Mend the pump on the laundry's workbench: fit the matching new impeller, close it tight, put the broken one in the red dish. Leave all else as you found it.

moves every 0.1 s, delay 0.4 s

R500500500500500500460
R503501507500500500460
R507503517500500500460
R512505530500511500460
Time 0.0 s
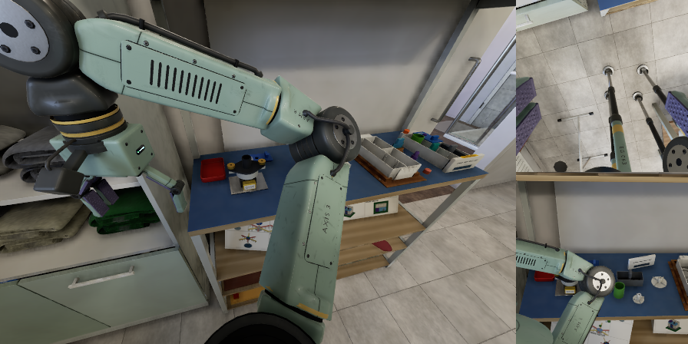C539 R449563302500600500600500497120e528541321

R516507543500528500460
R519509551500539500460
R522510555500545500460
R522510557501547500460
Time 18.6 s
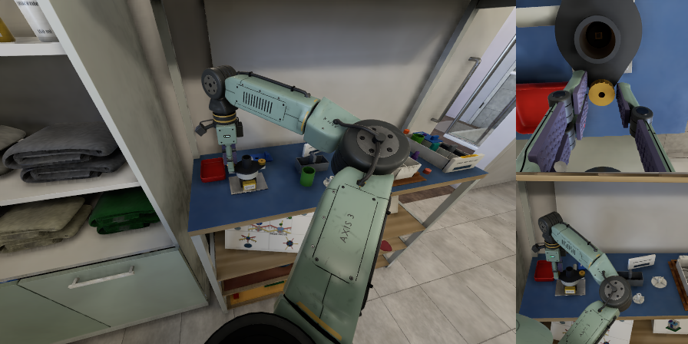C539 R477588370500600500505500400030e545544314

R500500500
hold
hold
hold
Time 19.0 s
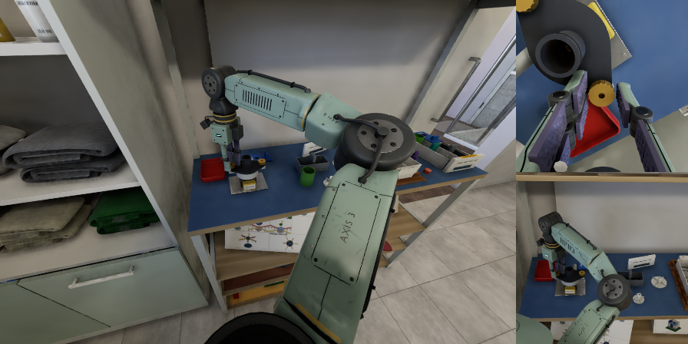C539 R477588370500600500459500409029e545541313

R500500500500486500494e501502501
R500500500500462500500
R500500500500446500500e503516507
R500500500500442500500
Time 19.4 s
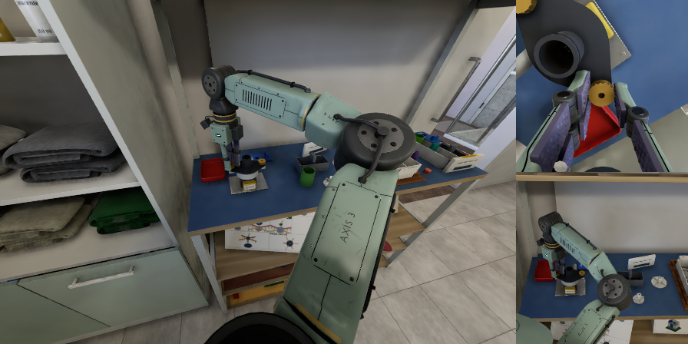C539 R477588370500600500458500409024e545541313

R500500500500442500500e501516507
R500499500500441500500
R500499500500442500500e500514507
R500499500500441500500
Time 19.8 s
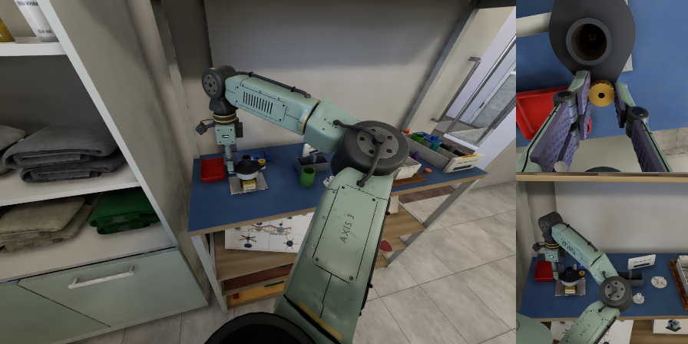C539 R477588370500600500516500401024e545545314

R499499500500441500500e499505503
R499499500499441500500e499498499
R499499500499442500500e499502501
R499499500500441500500e500498499
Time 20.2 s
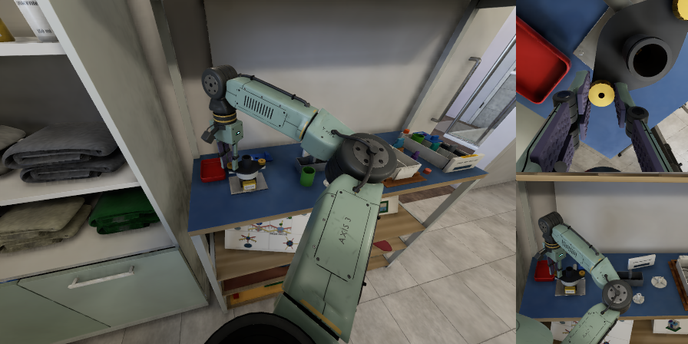C539 R477588370500600500587500451024e546552317

R499499500500441500500e500498499
R499499500500442500500e499500501
R499499499500440500500e500498499
R499498499500442500500e500500500
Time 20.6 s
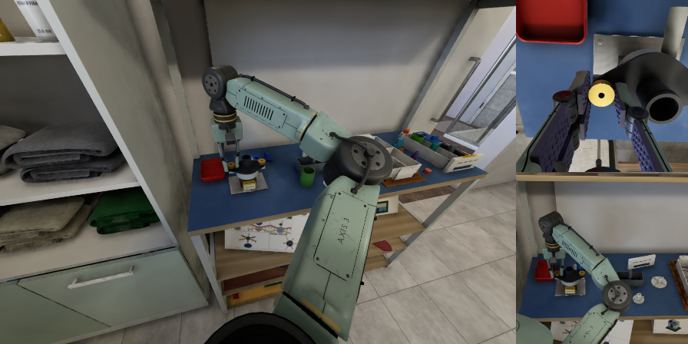C539 R477588370500600500593500537024e546554318

R500498499500442500500e500497499
R500498499500441500500e500499500
R500498499500442500500e499499500
R500498499500441500500e499497499
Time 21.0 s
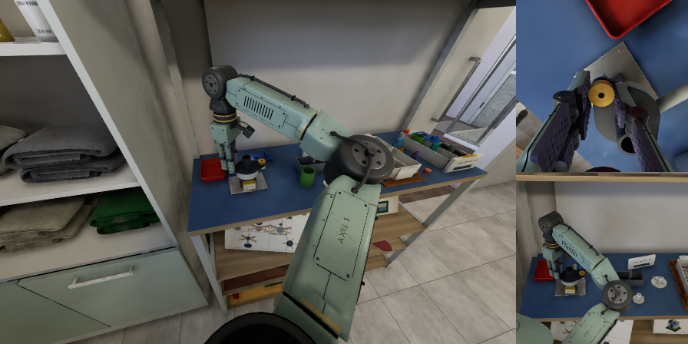C539 R477588370500600500530500595024e546553318

R500498499500441500500e499501501
R500498499500441500500e499498500
R500498499500441500500e500499500
R500498499500441500500e499500501
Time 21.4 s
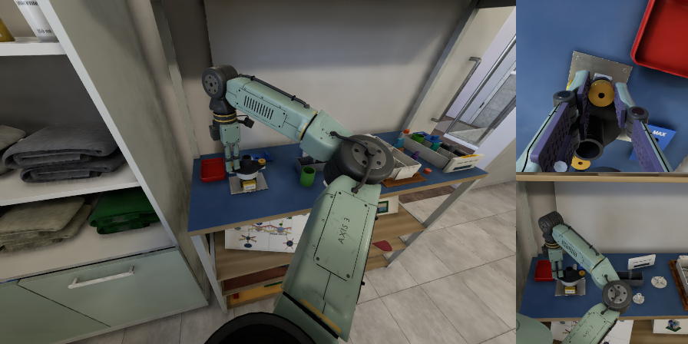C539 R477588370500600500454500589024e546553318

R500498500500441500500e499498500
R500497500500441500500e499502501
R500497500500450500500
R500497500500464500500e499506503
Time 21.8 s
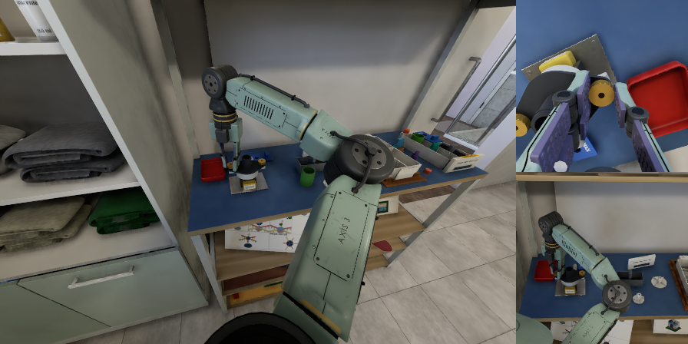C539 R477588370500600500402500520024e546553318

R500497500500479500500
R500497500500492500500
hold
hold
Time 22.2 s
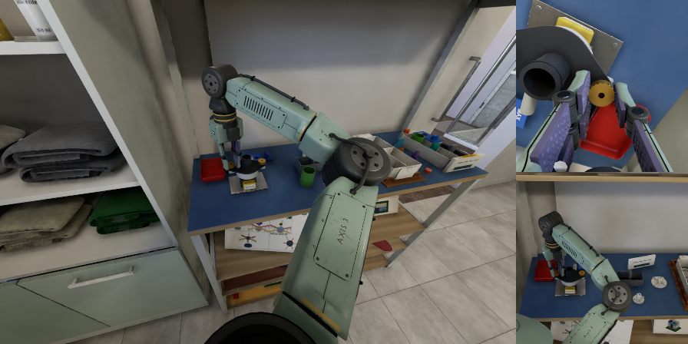C539 R477588370500600500425500434024e545555319

R500500500
hold
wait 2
R500500500500500500510
R500500500500500500507
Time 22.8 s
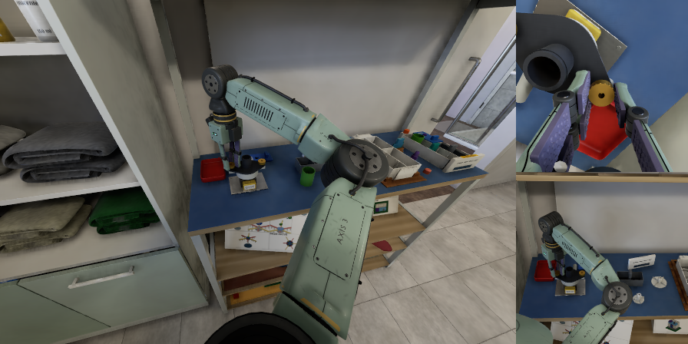C539 R477588370500600500433500425024e545556319

hold
hold
R500500500500501500500
R500500500500519500500
R500500500500542500500e501490496
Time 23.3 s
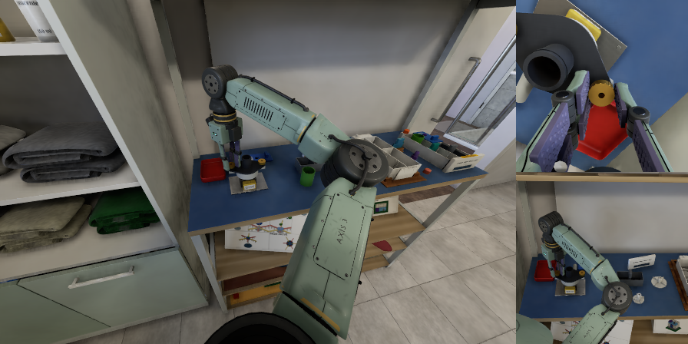C539 R477588370500600500433500425028e545556319

R500500500500554500500
R500500500500556500500e500486494
R500500500500556500500e500484492
R500500500500556500500
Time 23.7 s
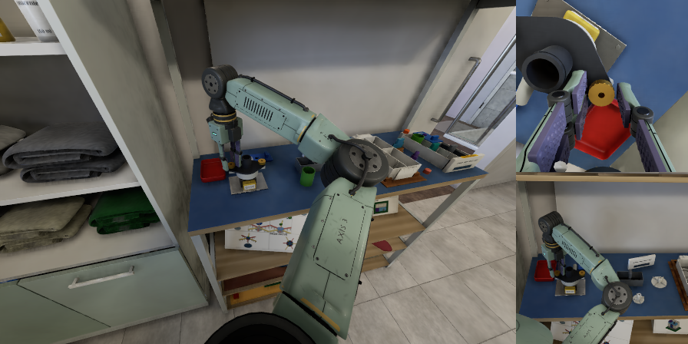C539 R477588370500600500425500433031e545556319

R500500500500557500500e499484493
R500500500500557500500
R500500500500556500500e500496498
R500500500500555500500
